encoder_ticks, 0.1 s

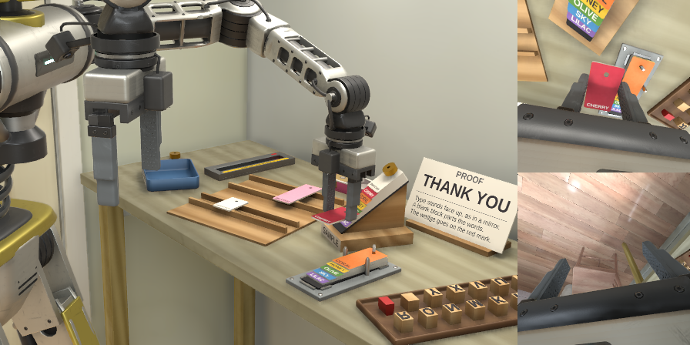R joints -10 130 20 116 -52 80 -147, 351 -305 329, 0 0 -100, 0 100 0, 110. L joints 94 42 -113 81 -83 71 90, 508 261 95, -1 0 -100, 80 -59 -1, 45. Torso joints 435. Base. Camera 674 -1071 608, -22 92 -32, 97 23 1
1932,3522,2281,3363,1458,2953,375,110,3120,2531,761,2973,1103,2856,3077,45,435,0,0,2048

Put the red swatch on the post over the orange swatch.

1932,3523,2282,3362,1460,2954,374,110,3086,2423,773,2819,1132,2856,3015,45,435,0,0,2048
